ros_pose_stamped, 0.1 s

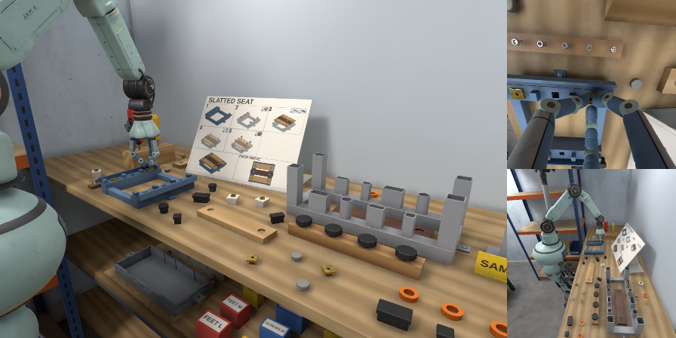R 448 190 59, 0 0 -100, 90 -43 0, 6, tips 0 -12 145, 8 5 144, -10 6 145. Base. Camera -107 -726 354, 74 60 -30, 63 -78 -2
pose: {position: {x: 0.4481, y: 0.1901, z: 0.0591}, orientation: {x: -0.846, y: -0.534, z: 0.001, w: 0.001}}
gripper: {position: 0.0064}
thumb: {thumb_x: 0.0000, thumb_y: -0.0121, thumb_z: 0.1449}
index: {index_x: 0.0084, index_y: 0.0049, index_z: 0.1443}
middle: {middle_x: -0.0102, middle_y: 0.0059, middle_z: 0.1445}
base: {forward: 0.0000, left: 0.0000, turn_left: 0.000}

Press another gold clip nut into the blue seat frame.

pose: {position: {x: 0.4481, y: 0.1901, z: 0.0531}, orientation: {x: -0.846, y: -0.533, z: 0.001, w: 0.001}}
gripper: {position: 0.0015}
thumb: {thumb_x: 0.0000, thumb_y: -0.0091, thumb_z: 0.1439}
index: {index_x: 0.0044, index_y: 0.0029, index_z: 0.1423}
middle: {middle_x: -0.0062, middle_y: 0.0029, middle_z: 0.1425}
